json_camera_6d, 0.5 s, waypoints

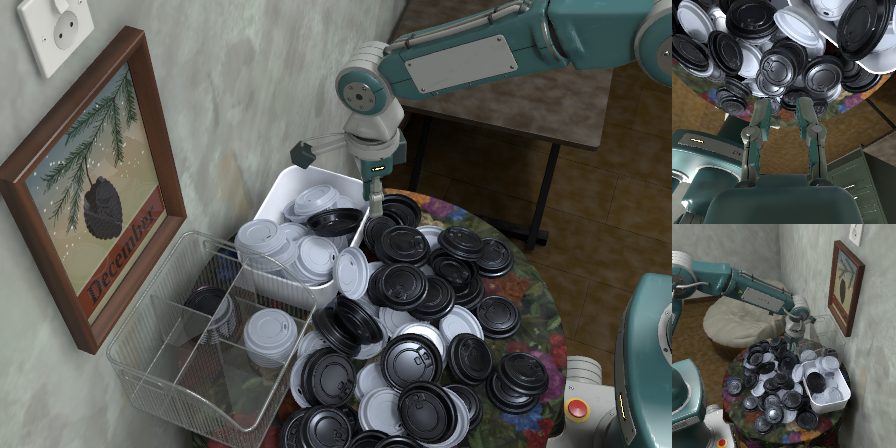R 49 -32 1133, 4 70 71, -24 -69 69, 22. Base. Camera 1121, -1 -62 -79
{"arm": {"position": [0.049, -0.032, 1.133], "rotation": [-0.970, 0.196, -0.142, -0.239, -0.687, 0.686], "gripper": 0.022}, "base": [0.000, 0.000, 0.000]}

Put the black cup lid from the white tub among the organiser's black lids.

{"arm": {"position": [0.024, -0.040, 1.227], "rotation": [-0.960, 0.226, -0.166, -0.277, -0.673, 0.686], "gripper": 0.022}, "base": [0.000, 0.000, 0.000]}
